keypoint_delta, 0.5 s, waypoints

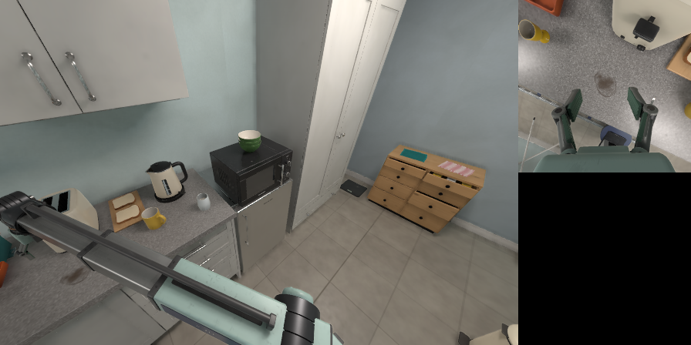R -791 597 363, -27 96 3, 37 8 93, 75. Base. Head -39 35. Camera 780, 0 58 81, 100 0 0

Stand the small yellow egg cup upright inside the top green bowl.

R366550396518506495483496505 B500500500
